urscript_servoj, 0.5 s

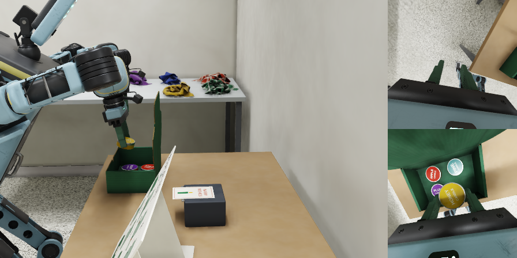R joints 143 26 -106 124 92 -77 107, 418 -83 145, 20 -4 -98, -19 -98 0, 58. L joints 141 69 -103 124 96 -89 53, 430 320 162, 7 0 -100, -1 -100 0, 40. Torso joints 362. Base. Camera 418 -1475 582, 16 95 -28, 99 -17 -1
servoj([2.4991, 0.4571, -1.8571, 2.1668, 1.6092, -1.3456, 1.8660]) # right
rq_move(122) # right
servoj([2.4548, 1.2064, -1.7915, 2.1617, 1.6835, -1.5496, 0.9322]) # left
rq_move(162) # left
set_torso([0.362])
set_base([0.000, 0.000, 0.0000])

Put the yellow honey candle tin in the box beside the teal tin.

servoj([2.4975, 0.4566, -1.8579, 2.1620, 1.6097, -1.3456, 1.8616]) # right
rq_move(145) # right
servoj([2.4527, 1.2031, -1.7926, 2.1565, 1.6823, -1.5480, 0.9303]) # left
set_base([-0.038, 0.016, -0.1578])
